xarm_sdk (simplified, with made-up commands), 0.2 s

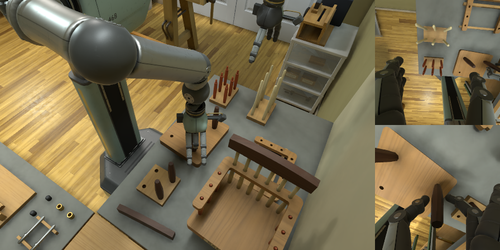R 446 -90 105, 0 1 -100, 58 -81 0, 31, tips 0 -25 145, 23 102 129, 0 24 147, -23 103 129. L 513 226 317, 0 0 -100, 0 -100 0, 126, tips 0 76 145, 23 -74 147, 0 -74 147, -23 -74 147. Base. Camera 694 -522 823, -33 52 -79, 84 54 0
right.set_servo_cartesian([446.1, -89.9, 104.9, -179.8, -0.2, 35.6])
right.set_gripper_position(210)
right.move_thumb(0.0, -25.3, 145.0)
right.move_index(23.0, 102.5, 129.3)
right.move_middle(0.0, 23.6, 146.6)
right.move_ring(-23.0, 102.6, 129.2)
left.set_servo_cartesian([512.6, 226.5, 316.6, 180.0, 0.1, 0.0])
left.set_gripper_position(850)
left.move_thumb(0.0, 75.7, 144.9)
left.move_index(23.0, -74.0, 146.6)
left.move_middle(0.0, -74.0, 146.6)
left.move_ring(-23.0, -74.0, 146.6)
base.move(0.0, 0.0, 0.0)

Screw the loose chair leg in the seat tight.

right.set_servo_cartesian([446.4, -90.1, 104.2, -180.2, 0.0, 58.6])
right.set_gripper_position(183)
right.move_thumb(0.0, -22.3, 145.0)
right.move_index(23.0, 102.4, 129.4)
right.move_middle(0.0, 20.6, 146.6)
right.move_ring(-23.0, 102.2, 129.1)
left.set_servo_cartesian([512.6, 226.1, 316.8, 180.0, 0.1, 0.0])
